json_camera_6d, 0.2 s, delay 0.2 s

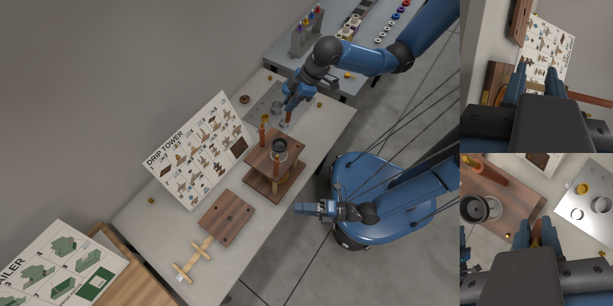R 201 -164 852, -27 49 83, -6 -86 50, 18. L 240 196 882, -95 -1 30, -25 -49 -83, 30. Base. Camera 988, -12 -49 -86
{"right": {"position": [0.201, -0.164, 0.852], "rotation": [-0.960, -0.088, -0.265, -0.059, -0.865, 0.498], "gripper": 0.018}, "left": {"position": [0.240, 0.196, 0.882], "rotation": [-0.155, 0.869, -0.470, -0.255, -0.494, -0.831], "gripper": 0.030}, "base": [0.000, 0.000, 0.000]}

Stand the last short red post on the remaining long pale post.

{"right": {"position": [0.225, -0.102, 0.805], "rotation": [-0.959, -0.060, -0.278, -0.092, -0.861, 0.501], "gripper": 0.000}, "left": {"position": [0.241, 0.196, 0.882], "rotation": [-0.155, 0.869, -0.469, -0.255, -0.494, -0.831], "gripper": 0.030}, "base": [0.000, 0.000, 0.000]}
